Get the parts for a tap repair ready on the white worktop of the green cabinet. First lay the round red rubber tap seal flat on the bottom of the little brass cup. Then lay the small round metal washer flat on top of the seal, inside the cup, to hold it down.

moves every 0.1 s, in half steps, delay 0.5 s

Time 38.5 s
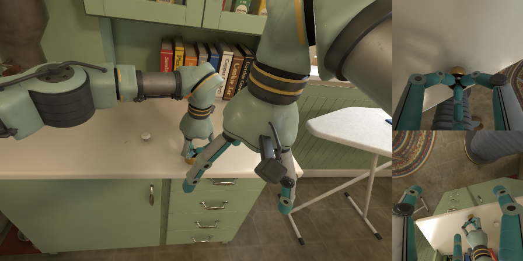C539 R527563302500600500422500563142t500418647i571541647m429541647e542519235 L514612359502600502600498502013t500515632i513493633m487494633e449552327

Li499500500m501500500
Lt500501500i501500500m499500500
Lt500503500i502499500m498499500
Lt500504500i504498500m496498500
Lt500506500i506496500m494496500
hold
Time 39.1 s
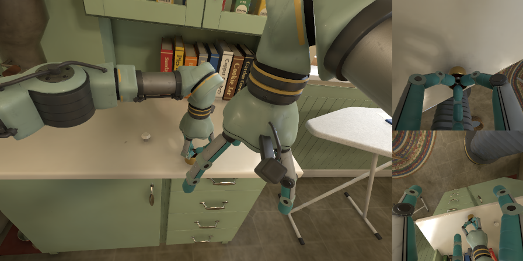C539 R527563302500600500422500563142t500418647i571541647m429541647e542519235 L514612359502600502600498502013t500515632i513493632m487493633e449552327

hold
hold
Lt500501501m499499500
hold
hold
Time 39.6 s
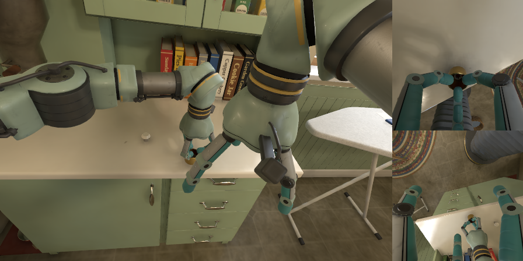C539 R527563302500600500422500563142t500418647i571541647m429541647e542519235 L514612359502600502600498502021t500519632i516491632m484491633e449552327

hold
Lt500502501
Lt500503502
Lt500503502
Lt500503502
Lt500503502
Lt500503502
Lt500503501
Lt500503501
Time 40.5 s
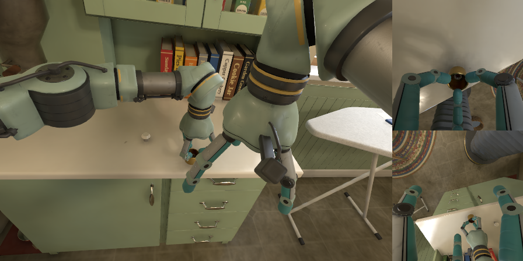C539 R527563302500600500422500563142t500418647i571541647m429541647e542519235 L514612359502600502600498502031t500525635i519489632m480489633e449552327

Lt500503501
Lt500503501
Lt500503501
Lt500503501
Lt500503501
Lt500503501
Lt500503501
L493498497501500497500t500503501
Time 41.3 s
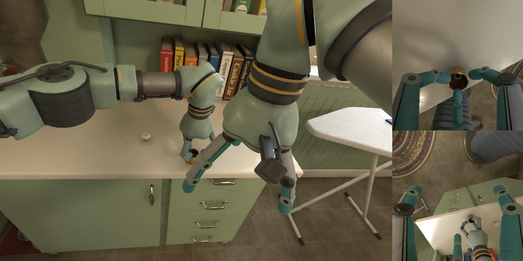C539 R527563302500600500422500563142t500418647i571541647m429541647e542519235 L514612359502600502600498502036t500533638i519489632m480489633e449552327

L489494498500500493500t500504501
L483490497500500486500
L475486495502498477500t500504501
L471484496503498469500t500504501
L468484495502496463500t500504501
L472492494502496460500t500504501
L481506496502496460500t500504501e408562539
